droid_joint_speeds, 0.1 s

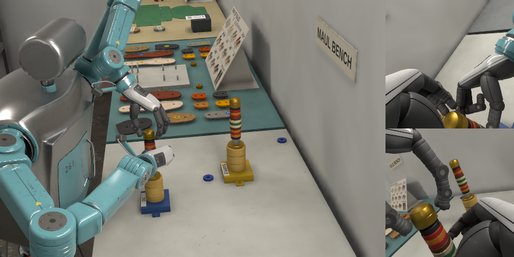R joints 88 47 -84 127 98 -22 54, 379 35 169, -54 74 -41, 81 59 0, 15, tips 15 26 124, 15 67 125, 6 45 63. L joints 166 18 -110 132 101 -64 105, 378 36 235, 0 0 -100, -100 5 0, 38, tips 15 -21 125, 21 -73 126, 4 -74 125. Torso joints 192. Base. Camera 844 -1277 902, -23 87 -43, 97 23 -5

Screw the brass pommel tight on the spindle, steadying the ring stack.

[-0.03, 0.00, 0.00, -0.02, 0.03, 0.00, -0.06, 1.00, 0.000, 0.000, 0.000, 0.000, 0.000, 0.000, 0.000, 0.000, 0.000, -0.65, -0.54, 0.45, -0.68, 0.41, -1.46, 1.57, 0.61, 0.000, 0.000, 0.000, 0.000, 0.000, 0.000, 0.000, 0.000, 0.000, 0.007, 0.000, 0.000, 0.00]
